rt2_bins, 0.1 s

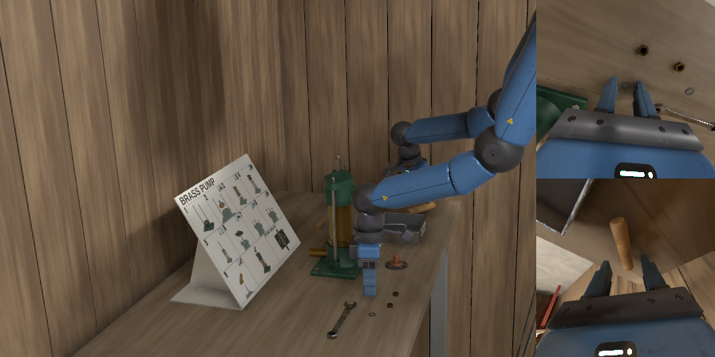R 462 -417 847, -20 -28 -94, 82 -57 0, 52. L 494 142 792, 0 0 -100, -19 98 0, 30. Base. Camera 141 1584 1497, 37 -89 -27, -93 -37 -6

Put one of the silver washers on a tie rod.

0 128 128 128 128 128 128 115 128 128 128 128 128 128 227 128 128 128
